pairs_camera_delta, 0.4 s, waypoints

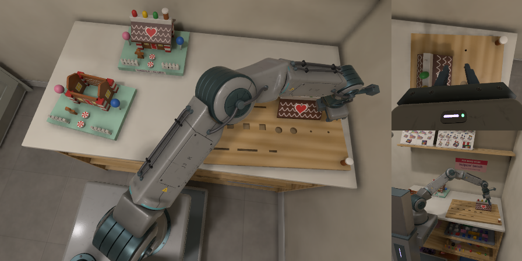R 469 -63 726, 39 28 88, 8 94 -33, 39. Base. Camera 797, 0 -34 -94

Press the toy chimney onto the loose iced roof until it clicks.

position x=+64 y=+154 z=-11 rotation rx=-0.3 ry=+8.5 rz=+9.8 | base forward=+0 left=+0 turn_left=+0.0
